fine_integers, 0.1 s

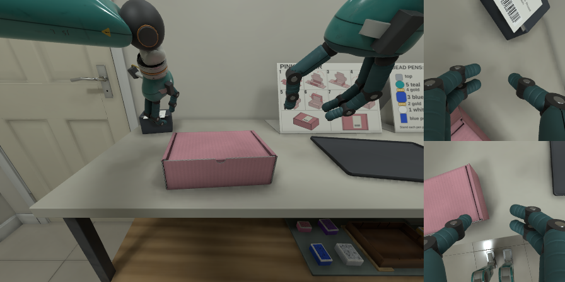R 460 -177 1001, 48 4 -88, -14 -98 -13, 50, tips 0 -39 146, 12 28 147, -12 28 147. L 657 141 934, 58 9 -81, 73 -49 47, 36, tips 0 27 145, 12 -26 146, -12 -25 147. Base. Head 0 25. Camera 200 0 1054, 91 0 -42, 0 -100 0
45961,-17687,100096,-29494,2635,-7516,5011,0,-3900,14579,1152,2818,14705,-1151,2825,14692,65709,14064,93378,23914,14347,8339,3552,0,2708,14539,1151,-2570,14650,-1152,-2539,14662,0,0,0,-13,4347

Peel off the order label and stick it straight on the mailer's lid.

44184,-20458,100812,-29824,-1290,-8174,3766,0,-2700,14579,1151,2637,14706,-1152,2647,14693,66624,16338,92683,20683,16432,9812,3585,0,2675,14580,1152,-2590,14657,-1152,-2573,14670,-3,3,-1,-17,4347
